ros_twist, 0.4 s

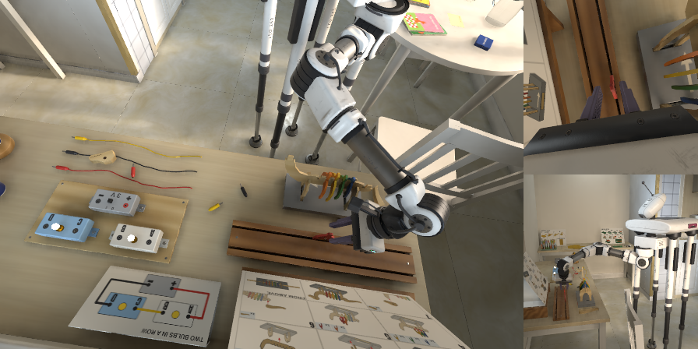R 719 -332 830, -23 -39 -89, -87 50 0, 32. Base. Camera 774 -615 1432, -41 25 -88, 38 92 8

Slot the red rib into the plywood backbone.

twist: {linear: {x: 0.000, y: 0.000, z: -0.040}, angular: {x: 0.00, y: 0.00, z: 0.00}}
gripper: {position: 0.032}
cmd_vel: {linear: {x: 0.000, y: 0.000}, angular: {z: 0.000}}
